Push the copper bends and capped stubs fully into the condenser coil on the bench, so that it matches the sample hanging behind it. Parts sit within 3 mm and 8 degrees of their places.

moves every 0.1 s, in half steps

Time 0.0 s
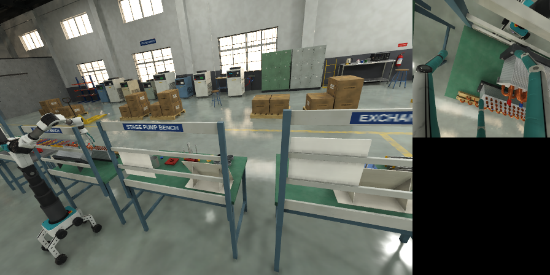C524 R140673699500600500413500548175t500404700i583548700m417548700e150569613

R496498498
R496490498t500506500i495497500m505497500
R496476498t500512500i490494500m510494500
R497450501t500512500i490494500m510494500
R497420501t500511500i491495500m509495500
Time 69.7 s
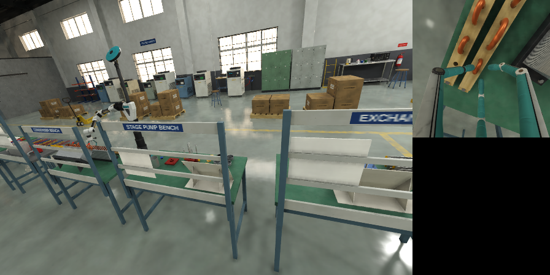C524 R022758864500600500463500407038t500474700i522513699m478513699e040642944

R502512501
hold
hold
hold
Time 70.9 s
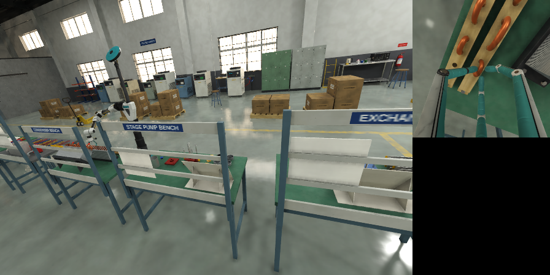C524 R022760864500600500463500407020t500483700i514508699m487508699e040643944

Ri496497500m504497500
Ri496497500m504497500
Ri496498500m504497500
Ri496498500m504498500
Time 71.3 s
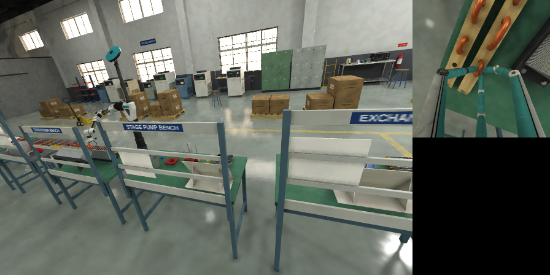C524 R022760864500600500463500407013t500482700i509505699m491505699e040643944

Ri496498500m504498500
Ri496497500m499500500
Rt500504499i498498499m502498499
Ri499499499
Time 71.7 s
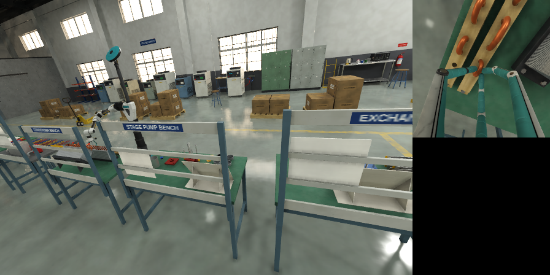C524 R022760864500600500463500407010t500482700i507504700m493505699e040643944

hold
R506498507t500503499i499498499
R508494512
R507484514
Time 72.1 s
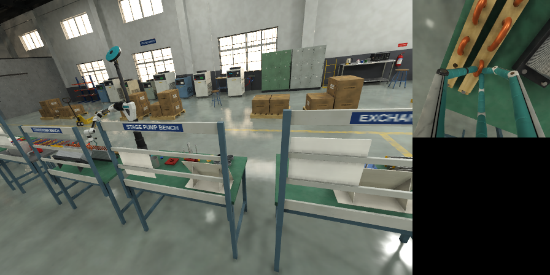C524 R022760865500600500463500407010t500483700i507505699m493505699e040642944

R505468509
R503438503
R502412501
R503384497
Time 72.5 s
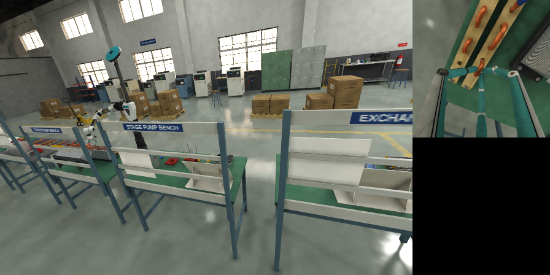C524 R022752866500600500463500407010t500483700i507505699m493505699e040639947

R504368495500498500500
R507366485500488500500
R508372477501476498500
R508382467503462499500
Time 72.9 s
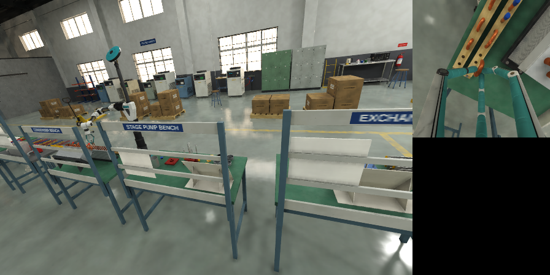C524 R023729863500600499470499405010t500483700i507505699m493505699e039632951

R511388457503454499500
R515398447500450500500
R516408439500450500500e493498451
R520424430500450500500i500498499m500497499
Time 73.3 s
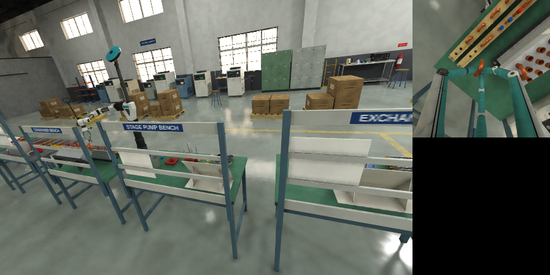C524 R025713855500600500497500400010t500483700i507505699m493505699e039631947

R524440421500450500500
R529456410500450500500
R532470405502450501500
R535482397502450501500
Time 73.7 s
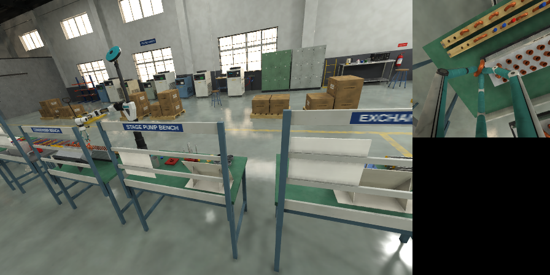C524 R028706842501600500522500403010t500482700i507505699m493504699e038633934

R536490391499450502500
R536494389499450502500
R537500394499450502500
R533516407499458502500
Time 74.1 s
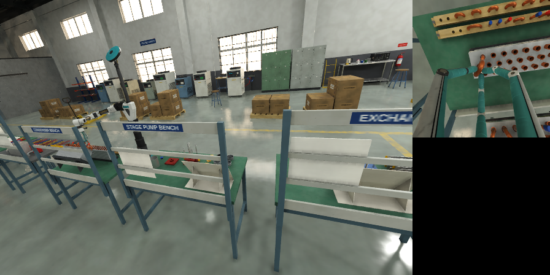C524 R035706822500600501552500415010t500482700i507505699m493504699e041637915

R526534428499468502500
R517542457497480501500
R509540480
R504528495
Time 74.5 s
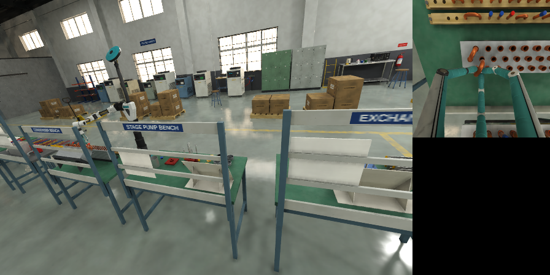C524 R037712814500600500562500421010t500482700i507505699m493504699e044641906

hold
R504504502
hold
R504498502
hold
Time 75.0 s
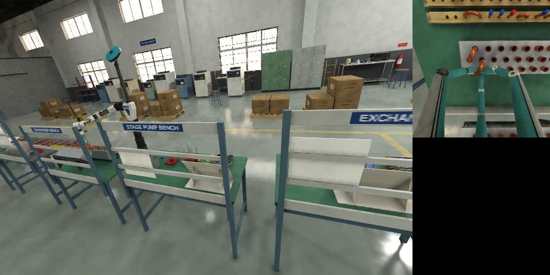C524 R037714814500600500562500421010t500482700i507505699m493504699e044642907

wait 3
R501500503500498500500
R500504504
R500508504e499498497
R501510503500498500500
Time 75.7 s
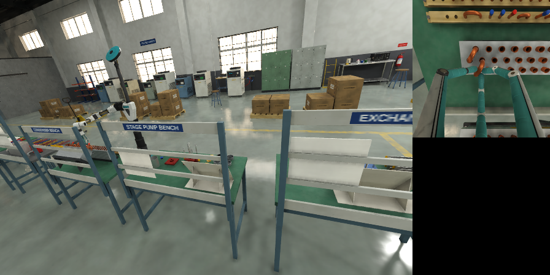C524 R037715814500600500562500422010t500482700i507505699m493504699e044642907

R502512501
R504512502
R504512502
R504510502
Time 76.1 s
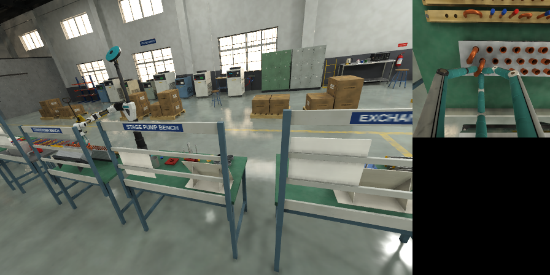C524 R037718814500600500563500422010t500482700i507505699m493504699e044642907

R504510502
hold
R502504501
hold
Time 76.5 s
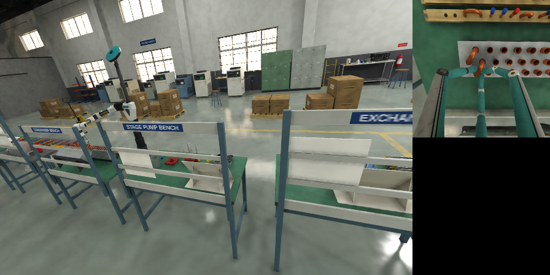C524 R037719814500600500563500422010t500482700i507505699m493504699e044643907

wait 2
Rt500502499i500499500m500499500
Rt500501500i499500500m499500500
Rt500499500i501501500
Rt500498500i502501500m498501500
Rt500497500i503501500m497501500
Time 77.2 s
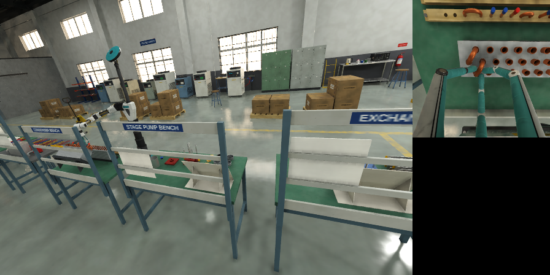C524 R037720814500600500563500422013t500480700i508506699m492505699e044643907

Rt500497500i503501500m497501500
R504496502i506503500m494503500
Rt500501500i506503501m494504501
Rt500502500i505503501m495503501
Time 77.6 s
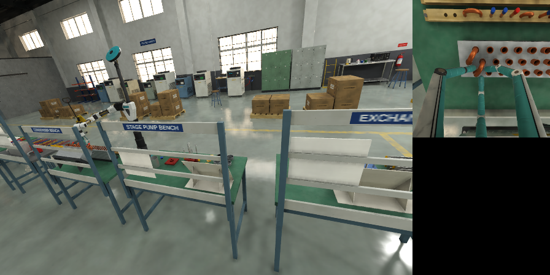C524 R037720814500600500563500422024t500479700i515509699m485509699e044643907

Rt500502500
R504490502
R504478502i501500500m499500500
R501464512500504500500t500495500i505503500m495503500
R501452527500512500500t500494500i506503500m494503500
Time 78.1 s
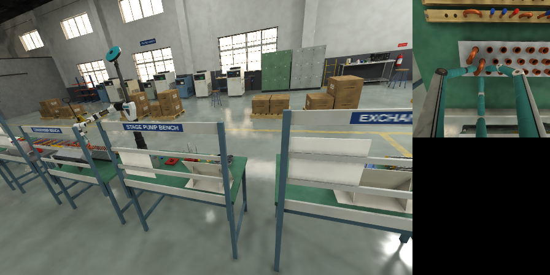C524 R037717815500600500563499422028t500479700i517510700m483510700e044642907

R499456552500522500500m495503500
R498470578500532500500
R496488597502540501500
R494496607503546499500
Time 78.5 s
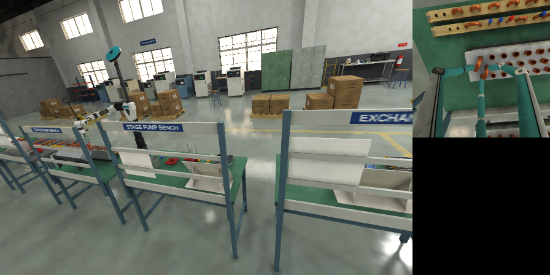C524 R036712825500600499550500413038t500474700i522513700m478513700e041639918

R496504608501548498500
R496510606501548498500
R500520603500546500500
R500528598500546500500
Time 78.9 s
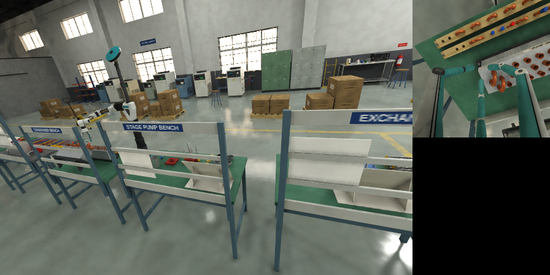C524 R035714842500600500525500403038t500474700i522513700m478513700e039636935

R502540593500546500500
R505550588501548498500
R505560586501548498500
R505566581501548498500
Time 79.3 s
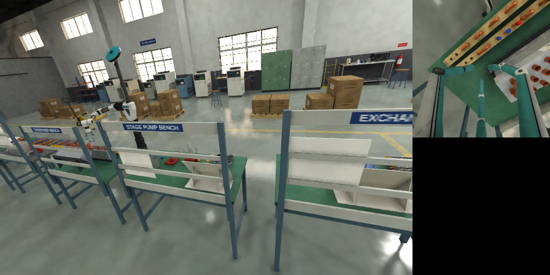C524 R035722857500600500498500400038t500474700i522513700m478513700e039633948

R506570579500546500500
R507572578500546500500
R506576570500542500500
R505584557500534500500
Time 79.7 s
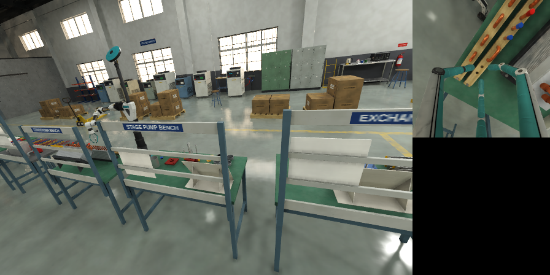C524 R035734870500600500472500404038t500474700i522513700m478513700e040630956

R504592539500522500500
R504598521
R504588511
R502566505
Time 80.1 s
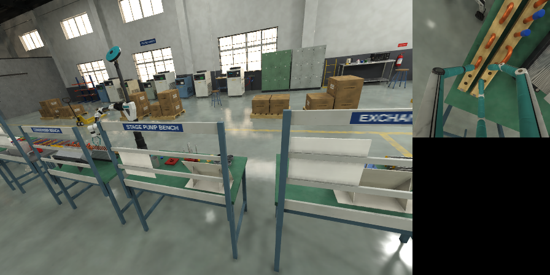C524 R035750875501600500463500407038t500474700i522513700m478513700e040634956

R504540502
R504520502e499506488
hold
hold
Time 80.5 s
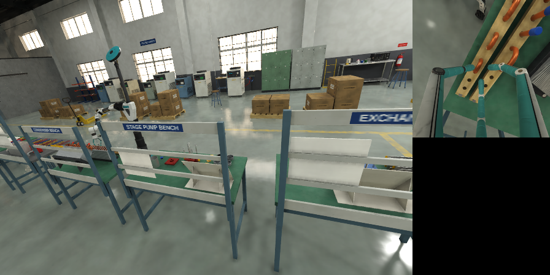C524 R035755875500600500463500407038t500474700i522513700m478513700e040635954

R502498501
hold
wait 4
R502506501
R502516501
